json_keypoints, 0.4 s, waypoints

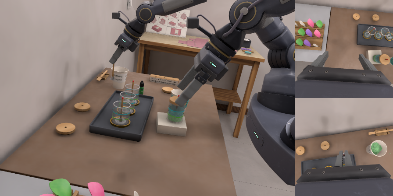R 701 -177 174, 48 -3 -88, -6 -100 0, 5. L 430 201 230, 48 0 -88, 0 -100 0, 100. Base. Camera 454 824 462, 9 -92 -39, -98 -14 12
{"right": {"points": [642.8, -173.4, 279.2, 701.3, -164.8, 174.1, 699.8, -189.6, 174.1]}, "left": {"points": [372.8, 200.9, 335.9, 429.7, 140.8, 230.3, 430.3, 260.7, 230.5]}, "base": [0.0, 0.0, 0.000]}

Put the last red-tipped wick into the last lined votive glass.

{"right": {"points": [557.4, -83.2, 283.8, 610.5, -58.6, 178.5, 615.7, -78.0, 178.5]}, "left": {"points": [372.9, 201.1, 335.8, 429.9, 141.1, 230.3, 430.5, 260.9, 230.5]}, "base": [0.1, -0.1, 0.000]}
